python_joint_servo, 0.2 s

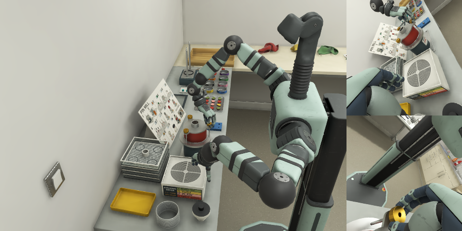R joints 129 20 7 97 2 -64 -152, 409 -228 218, 0 0 -100, -82 58 0, 18, tips 12 23 104, 20 55 105, 4 53 105, -8 36 47. L joints 134 73 54 133 48 -12 -85, 387 202 293, 0 0 -100, -50 87 0, 81, tips 13 11 103, 18 -89 104, 3 -90 105, -11 -90 102. Torso joints 817. Base. Camera 290 1048 1118, 20 -81 -55, -98 -20 -5
right.servo_j([2.248, 0.351, 0.122, 1.700, 0.027, -1.121, -2.656])
right.gripper.move(0.018)
right.move_thumb(0.012, 0.023, 0.104)
right.move_index(0.020, 0.055, 0.105)
right.move_middle(0.004, 0.053, 0.105)
right.move_ring(-0.008, 0.036, 0.047)
left.servo_j([2.335, 1.267, 0.941, 2.314, 0.846, -0.217, -1.488])
left.gripper.move(0.081)
left.move_thumb(0.013, 0.011, 0.103)
left.move_index(0.018, -0.089, 0.104)
left.move_middle(0.003, -0.090, 0.105)
left.move_ring(-0.011, -0.090, 0.102)
torso.move(0.817)
base.move(0.000, 0.000, 0.000)

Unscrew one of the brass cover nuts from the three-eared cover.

right.servo_j([2.245, 0.295, 0.099, 1.686, 0.012, -1.153, -2.723])
right.gripper.move(0.003)
right.move_thumb(0.015, 0.042, 0.098)
right.move_index(0.018, 0.044, 0.102)
right.move_middle(0.005, 0.045, 0.101)
left.servo_j([2.335, 1.267, 0.941, 2.315, 0.845, -0.217, -1.487])
left.move_thumb(0.013, 0.010, 0.103)
left.move_index(0.018, -0.090, 0.104)
